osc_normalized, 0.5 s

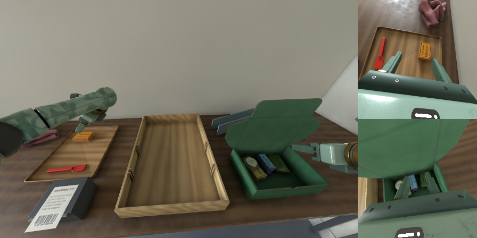R 531 -364 189, 74 9 -66, 13 -99 0, 39. L 579 523 145, -12 72 -68, 99 15 -1, 77. Base. Head 8 37. Camera 207 14 505, 79 12 -60, 15 -99 0

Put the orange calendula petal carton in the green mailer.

[0.000, 0.000, 0.000, 0.000, 0.000, 0.000, 0.28, 0.000, 0.000, 0.000, 0.000, 0.000, 0.000, -0.40, 0.260, 0.054, 0.022, 0.000, 0.000]
